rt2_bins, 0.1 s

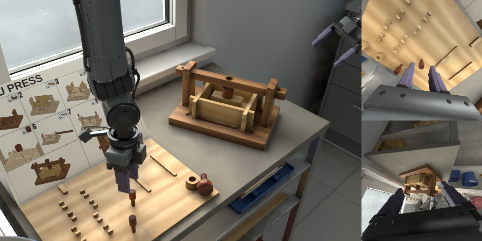R 308 -234 199, 14 74 -66, -95 -9 -29, 94. L 162 531 97, -1 0 -100, 69 -72 0, 37. Base. Camera -453 725 756, 70 -38 -60, -47 -88 2

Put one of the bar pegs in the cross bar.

0 128 128 128 128 128 128 0 128 128 125 128 127 128 153 128 128 128
